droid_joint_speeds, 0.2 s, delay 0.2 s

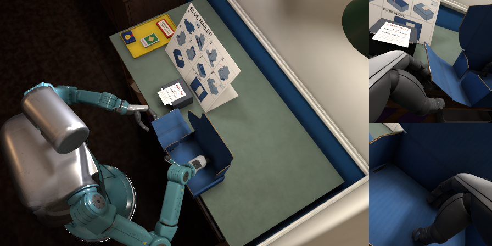R joints 45 47 -36 119 35 -79 47, 539 -226 18, 3 10 -99, 100 2 3, 57, tips 15 11 124, 21 82 126, 4 83 126. L joints 22 30 -35 136 20 -61 90, 445 27 60, 10 -85 -51, -97 -19 12, 30, tips 15 -24 124, 21 -69 126, 4 -69 125. Torso joints 203. Base. Camera 299 -521 1407, 20 33 -92, 87 -49 1

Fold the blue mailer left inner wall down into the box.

[0.00, 0.00, 0.00, 0.00, 0.00, 0.00, 0.00, 0.57, 0.000, 0.000, 0.000, 0.000, 0.000, 0.000, 0.000, 0.000, 0.000, 0.49, -0.26, -0.31, -0.03, -0.25, -0.32, -0.33, 0.68, 0.000, 0.000, 0.000, 0.004, -0.006, -0.004, 0.000, 0.000, 0.000, 0.000, 0.000, 0.000, 0.00]
